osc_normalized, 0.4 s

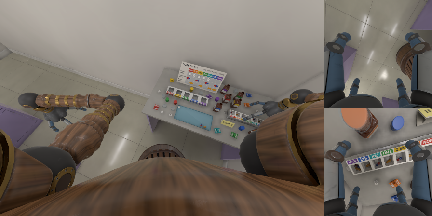R 347 -766 69, -1 0 -100, 100 6 -1, 195, tips 0 -109 179, 110 0 178, 0 109 179, -110 0 178. L 437 651 72, 0 0 -100, 69 -73 0, 195, tips 0 110 179, 110 0 179, 0 -110 179, -110 0 179. Camera 97 -7 841, 44 -3 -90, -8 -100 0

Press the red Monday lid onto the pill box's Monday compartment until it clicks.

[0.025, 0.102, 0.285, 0.000, 0.001, 0.013, -0.73, 0.000, 0.096, -0.005, -0.109, 0.000, -0.001, 0.000, -0.109, -0.002, 0.105, 0.000, 0.001, 0.000, 0.000, 0.000, 0.000, 0.000, 0.000, -1.00, 0.000, 0.000, 0.000, 0.000, 0.000, 0.000, 0.000, 0.000, 0.000, 0.000, 0.000, 0.000]
